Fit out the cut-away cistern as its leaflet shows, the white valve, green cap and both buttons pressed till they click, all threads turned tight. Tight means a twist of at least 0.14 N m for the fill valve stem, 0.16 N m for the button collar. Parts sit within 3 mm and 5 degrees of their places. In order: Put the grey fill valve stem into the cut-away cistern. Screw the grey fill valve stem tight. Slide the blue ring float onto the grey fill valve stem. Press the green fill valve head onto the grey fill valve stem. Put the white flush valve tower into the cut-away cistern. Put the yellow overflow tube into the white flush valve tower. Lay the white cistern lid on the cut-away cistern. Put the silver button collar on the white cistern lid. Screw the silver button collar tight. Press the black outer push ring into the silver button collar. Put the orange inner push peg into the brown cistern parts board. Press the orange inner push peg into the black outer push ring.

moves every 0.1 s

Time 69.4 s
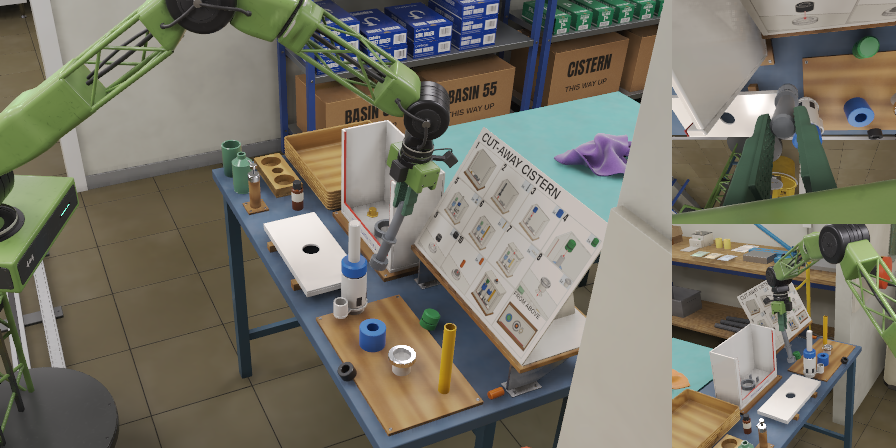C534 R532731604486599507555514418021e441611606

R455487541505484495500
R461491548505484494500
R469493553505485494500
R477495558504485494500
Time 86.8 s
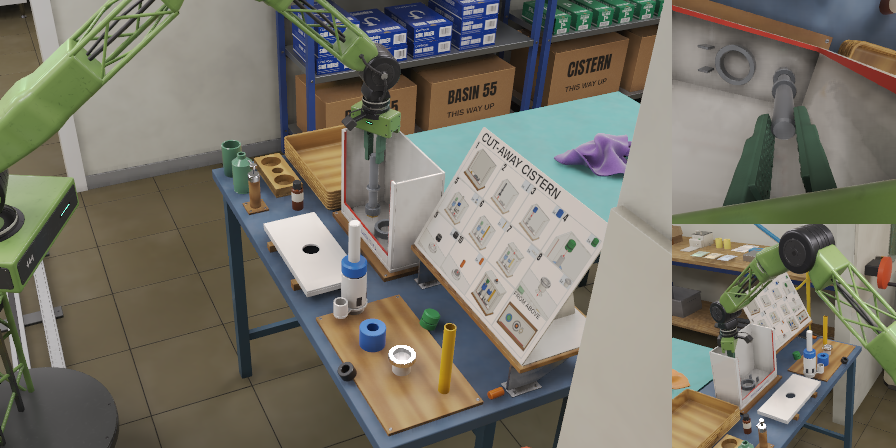C534 R524742674500600500421500561021e435609650

R500500501500538500500
R500500501500524500500
R500500501500508500500
hold
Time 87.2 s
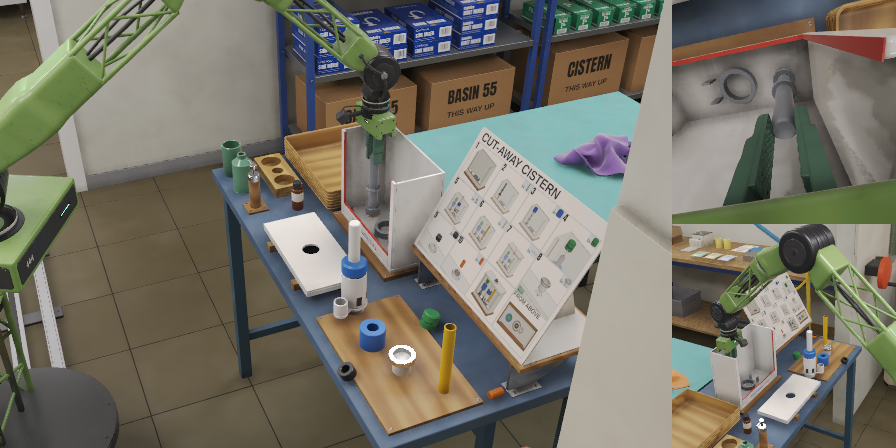C534 R524742674500600500454500589021e435609650

R500500501500500500500
hold
R500500501500500500510
hold
hold
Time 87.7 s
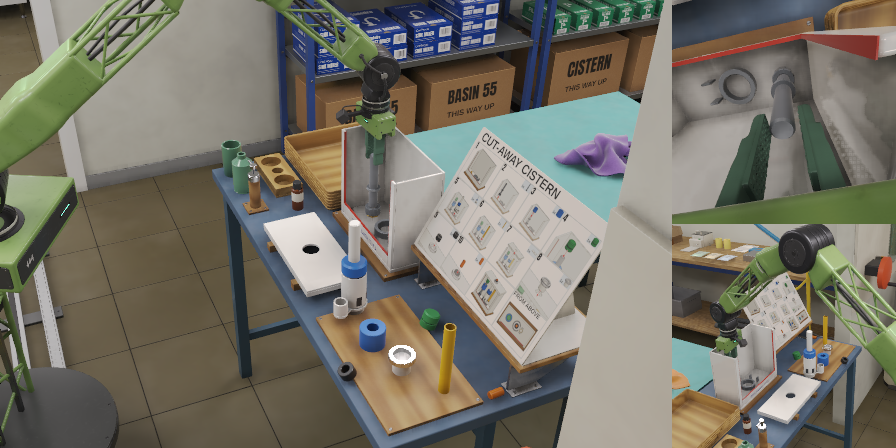C534 R524742674500600500455500589028e435609650

hold
R500500499500498500500
R500500499500484500500
R500500500500469500500
